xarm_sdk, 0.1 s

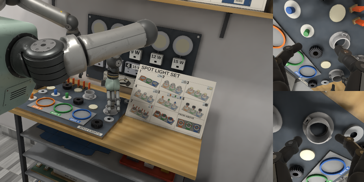R 544 -223 72, 0 -1 -100, -81 -58 1, 66, tips 0 -43 145, 23 103 129, 0 41 146, -23 103 129. L 583 47 144, 0 0 -100, 83 -55 0, 65, tips 0 42 145, 23 -101 130, 0 -41 146, -23 -101 130. Base. Camera -389 -651 626, 87 27 -41, 35 -93 13
right.set_servo_cartesian([544.1, -222.5, 72.2, 179.6, -0.3, -54.6])
right.set_gripper_position(445)
right.move_thumb(0.0, -42.7, 144.9)
right.move_index(23.0, 103.1, 128.7)
right.move_middle(0.0, 41.0, 146.4)
right.move_ring(-23.0, 103.1, 128.7)
left.set_servo_cartesian([583.2, 46.8, 144.3, -179.9, 0.3, 56.4])
left.set_gripper_position(441)
left.move_thumb(0.0, 42.3, 144.9)
left.move_index(23.0, -101.4, 130.3)
left.move_middle(0.0, -40.8, 146.3)
left.move_ring(-23.0, -101.4, 130.3)
base.move(0.0, 0.0, 0.0)

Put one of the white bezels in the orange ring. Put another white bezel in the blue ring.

right.set_servo_cartesian([544.1, -222.9, 72.4, 179.7, -0.3, -54.6])
right.set_gripper_position(447)
right.move_thumb(0.0, -42.9, 144.5)
right.move_index(23.0, 103.2, 129.0)
right.move_middle(0.0, 41.1, 146.3)
right.move_ring(-23.0, 103.2, 129.0)
left.set_servo_cartesian([604.7, 3.9, 124.5, -180.2, 0.0, 50.9])
left.set_gripper_position(445)
left.move_thumb(0.0, 43.4, 144.9)
left.move_index(23.0, -103.1, 128.7)
left.move_middle(0.0, -40.5, 146.5)
left.move_ring(-23.0, -103.1, 128.7)
base.move(0.0, -0.1, 0.0)
